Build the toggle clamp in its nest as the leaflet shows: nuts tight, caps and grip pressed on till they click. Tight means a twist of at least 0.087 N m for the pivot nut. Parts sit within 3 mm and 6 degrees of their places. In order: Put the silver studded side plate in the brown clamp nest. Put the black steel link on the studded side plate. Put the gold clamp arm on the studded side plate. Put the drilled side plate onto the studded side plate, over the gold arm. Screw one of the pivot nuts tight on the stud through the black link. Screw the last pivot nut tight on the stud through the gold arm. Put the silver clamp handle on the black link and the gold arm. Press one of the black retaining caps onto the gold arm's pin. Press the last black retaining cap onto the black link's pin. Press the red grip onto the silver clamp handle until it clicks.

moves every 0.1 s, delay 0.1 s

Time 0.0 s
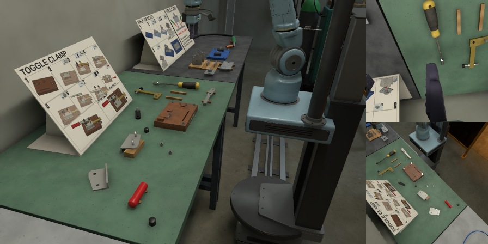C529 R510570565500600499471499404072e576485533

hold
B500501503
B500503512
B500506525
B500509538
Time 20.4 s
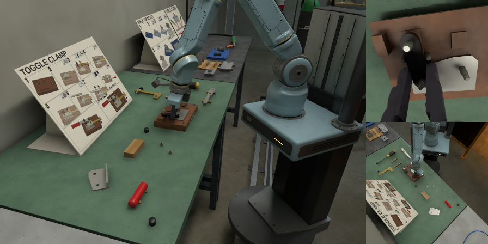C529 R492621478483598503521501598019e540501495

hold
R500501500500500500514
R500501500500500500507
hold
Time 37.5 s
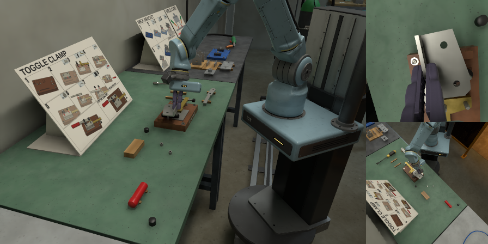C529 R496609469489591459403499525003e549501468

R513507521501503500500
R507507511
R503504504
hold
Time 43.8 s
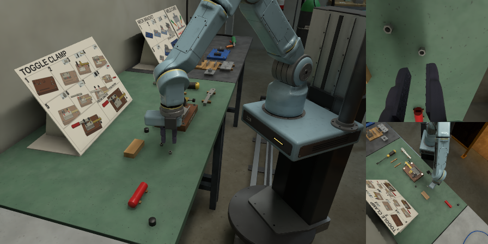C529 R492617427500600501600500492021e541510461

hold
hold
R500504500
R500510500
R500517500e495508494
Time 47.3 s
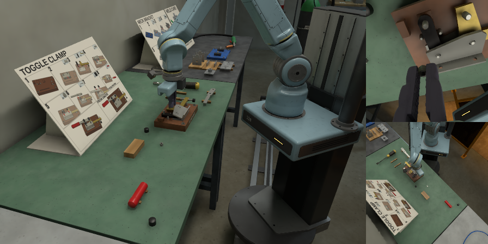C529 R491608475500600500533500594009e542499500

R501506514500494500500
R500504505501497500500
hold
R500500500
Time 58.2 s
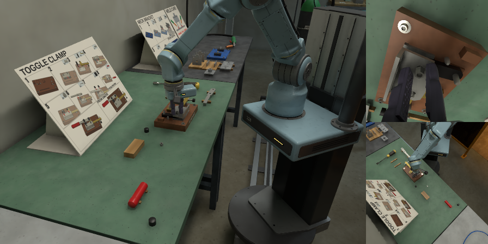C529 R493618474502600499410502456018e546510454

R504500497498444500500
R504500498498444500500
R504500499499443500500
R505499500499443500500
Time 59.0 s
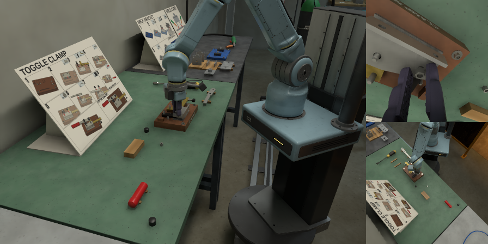C529 R496618474502600500564498423018e544502478

R502500504498443500500
R501500504498444500500
R500500504498444500500
R499500505498444500500
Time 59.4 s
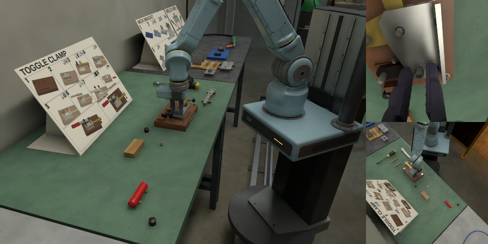C529 R497617475503600500599497488018e542501485

R498500505498445500500
R498500503498448500500
R497501501499457500500e495502512
R497502499499469500482
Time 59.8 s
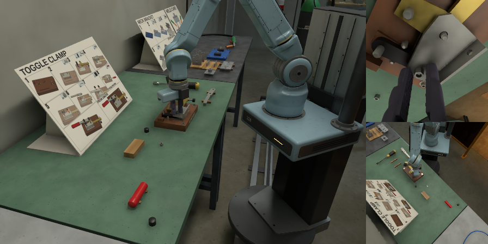C529 R497617477503600500576498565018e540501495

R498501498499483500500
hold
R500500500
hold
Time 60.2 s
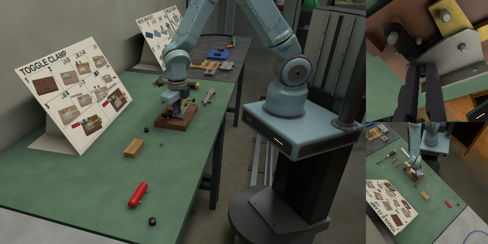C529 R496618476503600500553499585010e539502497

hold
hold
hold
R501500500500511500500
R501500500501523500500
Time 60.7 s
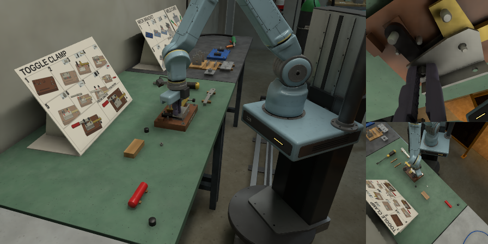C529 R496618476502600499555499584009e539502497

R501500499502536500500
R501500499502547499500
R501500499502554499500
R501500498502556500500
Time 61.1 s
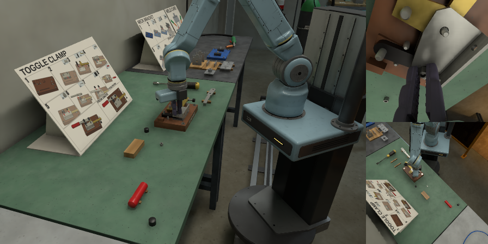C529 R496618476502600499592498538009e540501492

R501500498502556499500
R501500498502556499500e504502475
R500500499502557499500
R500501499502557499500
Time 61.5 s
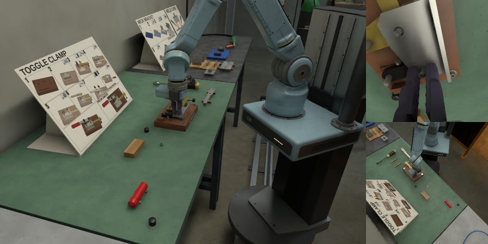C529 R496618475502600499590498456009e542501483

R499501499502557499500
R499500499502556499500
R499500500502556499500
R499501500501557499500
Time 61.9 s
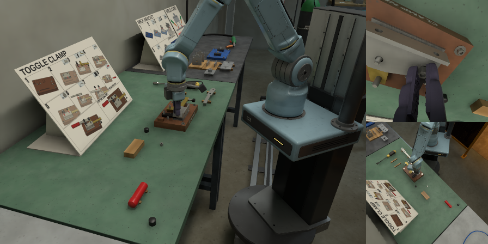C529 R495618474502600499526499403009e544503474

R499500501501556499500e503509473
R499500501502556499500
R499501501502556499500
R499501501502557499500
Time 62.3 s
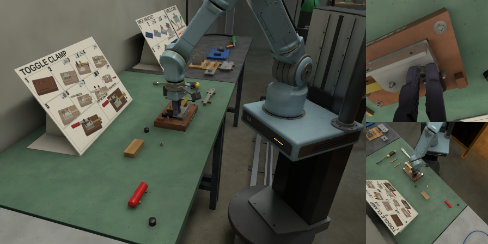C529 R494618474502600499444501417009e545506462

R500500502502557499500
R500500502502557500500
R501500502502557500500
R501500502502556499500
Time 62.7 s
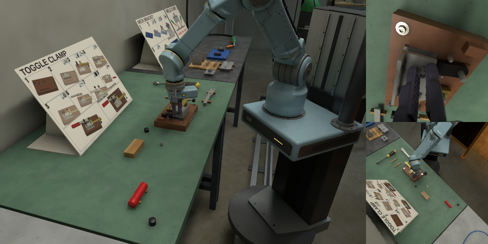C529 R494618475502600499401502489009e547512452

R502500502501556499500
R502500502501556500500
R502500501501556500500
R503500501502556499500e502528472
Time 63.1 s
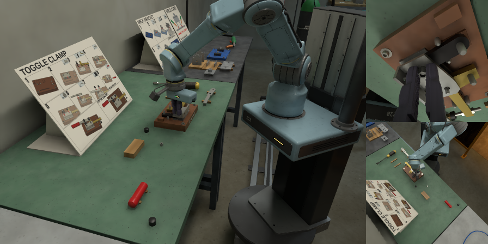C529 R494618476502600499426502567009e548520440

R503500501502556499500
R503501501501556500500
R503500500501555500500
R503500500502551500500
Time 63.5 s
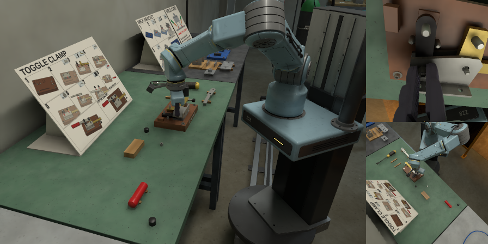C529 R495618476502600499502501600009e549532429

R502500500502540500500
R502500500501528500500
R501500500501515500500
hold
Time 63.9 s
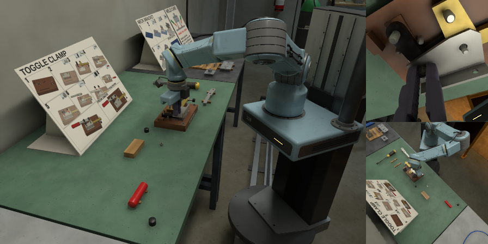C529 R495618476502600499553500585009e549541423

R501500501
hold
R501500501501500500515
R501501500501500500509
hold
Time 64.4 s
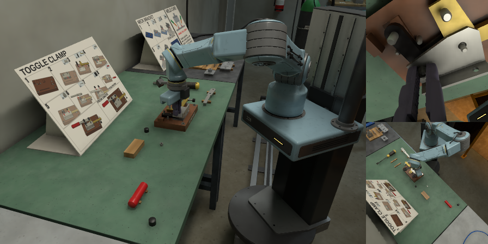C529 R495618476502600499554500584011e549542423

hold
R500501501500498499500
R500500503500490499500
R501500504499479500500
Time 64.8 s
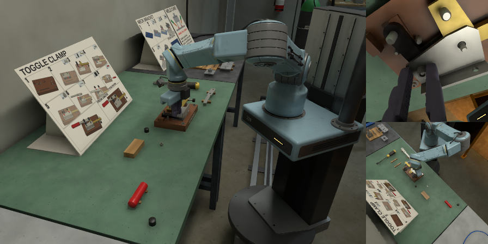C529 R496618476502600500552499586018e549541423

R500500503499465500500
R497500502499453500500
R495500500498446500500
R496500499498444499500
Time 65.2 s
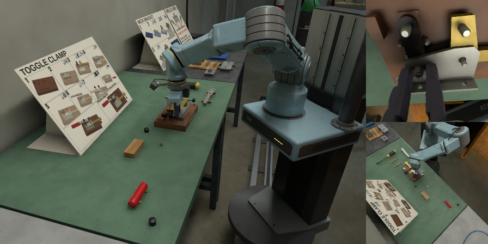C529 R495618477502600500506500600018e548534428

R496500498499444500500
R495500497498443500500e498477523
R496500497498444500500
R497500497499443500500
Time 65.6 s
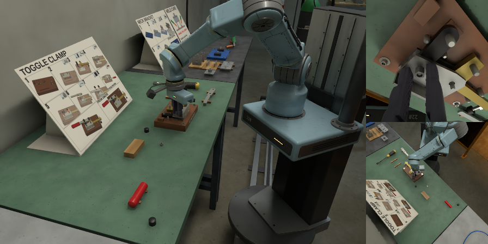C529 R493618476502600499430502571018e547522438

R499500496499443500500
R499500495498444499500
R500500495498444499500
R501500496499443500500
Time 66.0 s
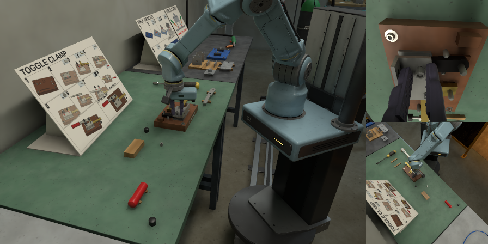C529 R493618475502600499400502494018e546513450

R503500496499444500500
R503500497498444500500e499488522
R503499498498444500500
R504499498499444500500
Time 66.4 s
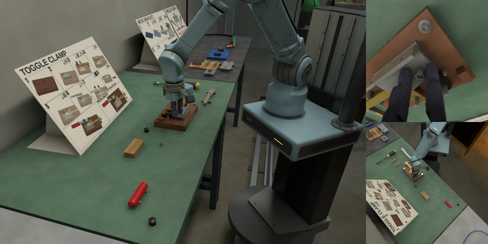C529 R494618473502600499440501420018e545507460

R505500499499443500500
R505500500498443500500
R504500501498444500500
R504499502498444500500
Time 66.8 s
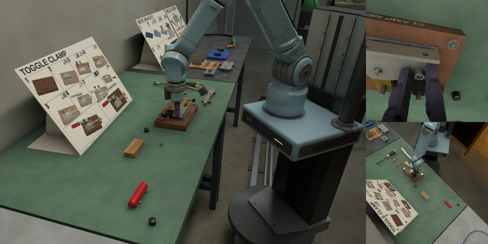C529 R496618473502600499521499402018e544503471

R504500503499444500500
R503500504499444500500
R502500504498443500500
R501500504498444500500e497498520
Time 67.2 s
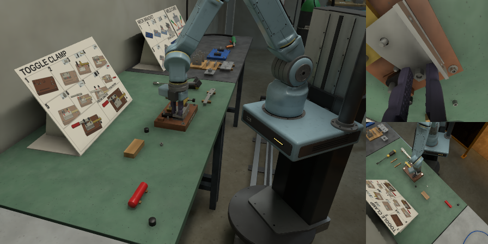C529 R497618474503600500587498451018e543501481

R500500505498444500500e497499519
R499500504498444500500
R498500505498446500500
R498500503498449501500
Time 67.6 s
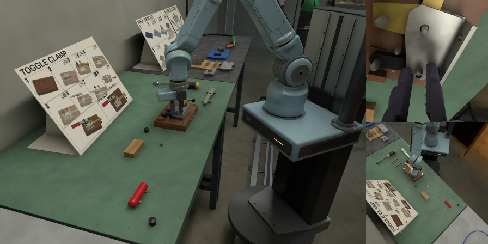C529 R497618476503600500594497534018e541501490

R497500500499460501500
R497501499499472500482
R498501499499485499500
R499501500
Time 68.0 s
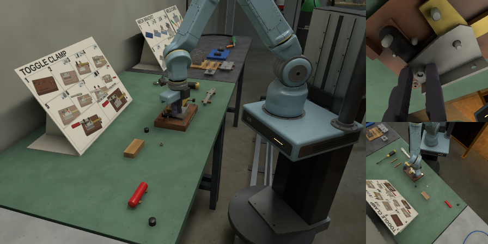C529 R496618476502600500557499582018e539502497

R500500499500500500500
hold
hold
hold
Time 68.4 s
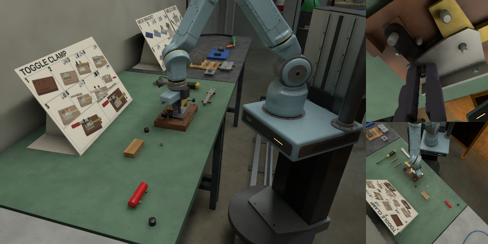C529 R496618476502600499554499584009e538502498

hold
R501500500501510500500
R501500500501522500500
R501500499501536500500
R501500499502547499500
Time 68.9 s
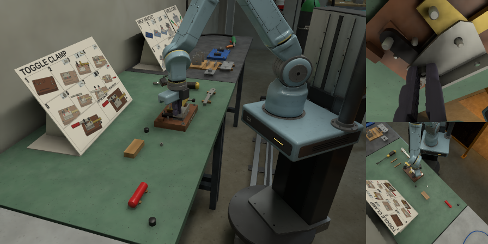C529 R496618476502600499571499570009e539502496

R501500498502553499500
R501500498502556499500e505499475
R500501498502557499500
R500501498503557499500
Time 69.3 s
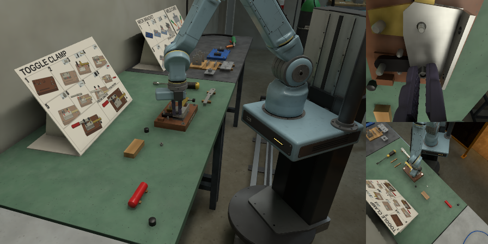C529 R496618475502600499600498497009e541501488

R500501498502557499500
R499501498502557499500
R499501499502557499500
R499501499502556499500
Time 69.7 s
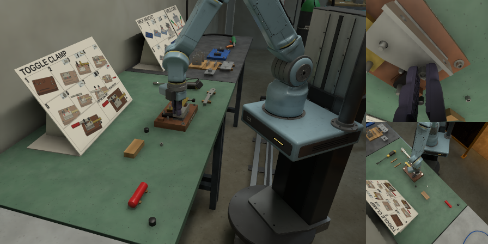C529 R495618474502600499563498423009e543502478

R499501499501556499500
R499501500501556499500
R499501500502557499500e503509473
R499501501502557499500
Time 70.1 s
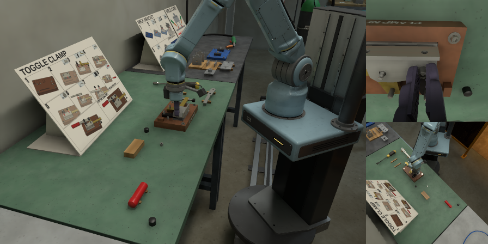C529 R495618474502600499483499401009e544504469

R499501501502556500500
R499501501502556500500
R500501502502557499500
R500501502501557499500e502517470
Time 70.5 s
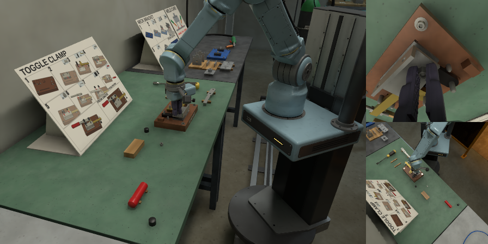C529 R494618474502600499415501448009e546508458

R501501502501557499500
R501501502502556499500
R502501502502556499500
R502501502502556499500
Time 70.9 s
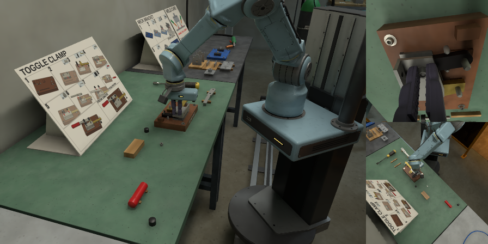C529 R494618475502600499405502530009e547516445

R503501502501557499500
R503501501501557499500
R503501501501557499500
R504501500502556500500
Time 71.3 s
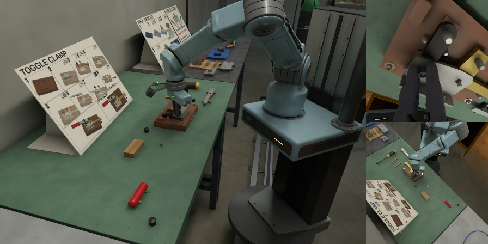C529 R494618476502600499461502592009e548526434

R504501500502554500500
R504502500501551500500
R503502500501541499500
R503501500501528499500
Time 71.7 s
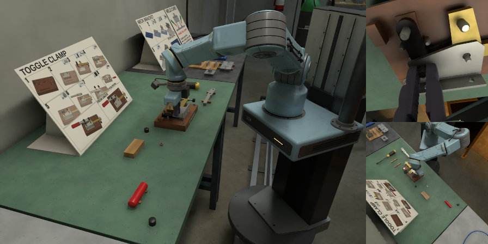C529 R495618476502600499537500593009e549537425

R502501500501515499500
hold
hold
R502502500501499499515
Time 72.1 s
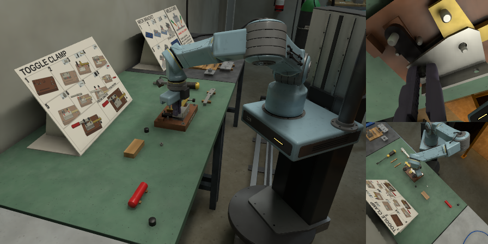C529 R495618476502600499555500584009e549542423

R502502500501499499509
hold
hold
R500502500500498500500
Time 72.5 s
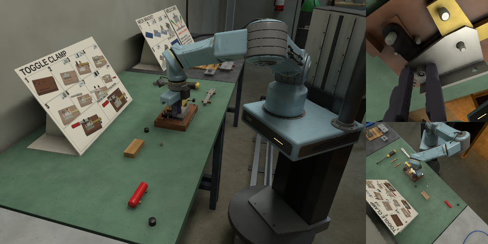C529 R496618476502600500554499584017e549542423

R500502502500489500500
R501501504499478499500
R500501504499464499500
R498501503499453499500e497478516
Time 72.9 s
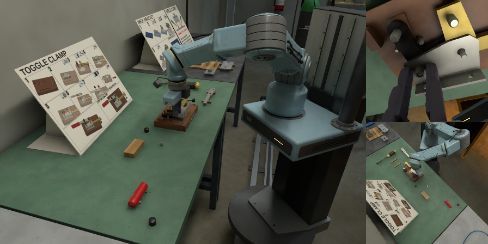C529 R496618477502600499534500594018e549539424

R496501501499446499500
R496501499499443500500
R496501498498443500500
R495501497498444499500
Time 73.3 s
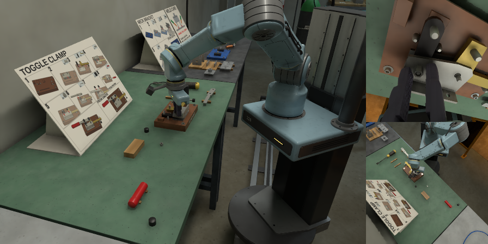C529 R494618477502600500455501589018e548528433

R496502497498444499500
R497502496498443500500
R498502495498443500500
R499501494499443500500
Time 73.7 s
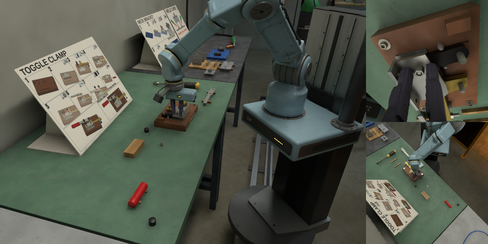C529 R493618476502600499403502525018e546517444

R501501494499443500500e498486522
R502501495498444499500e497487522
R502501496498444499500
R503501497499444500500
